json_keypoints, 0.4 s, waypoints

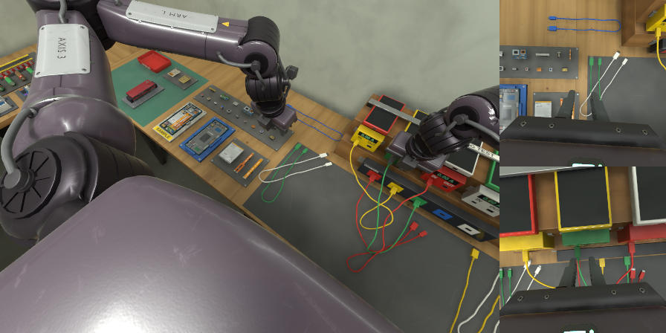R 626 -77 961, 35 0 -94, 0 -100 0, 22. L 484 245 1000, 36 -3 -93, -7 -100 0, 28. Base. Camera 109 47 1471, 40 33 -86, 63 -78 0
{"right": {"points": [583.3, -77.5, 1072.8, 625.8, -56.4, 960.6, 625.8, -98.2, 960.6]}, "left": {"points": [441.0, 248.7, 1111.7, 482.1, 221.3, 999.7, 485.5, 269.5, 999.5]}, "base": [0.0, 0.0, 0.000]}

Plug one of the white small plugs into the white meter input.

{"right": {"points": [526.2, -147.6, 1083.3, 568.7, -123.3, 971.2, 568.7, -171.1, 971.0]}, "left": {"points": [471.0, 181.6, 1084.1, 508.6, 152.3, 971.4, 514.7, 200.2, 971.3]}}
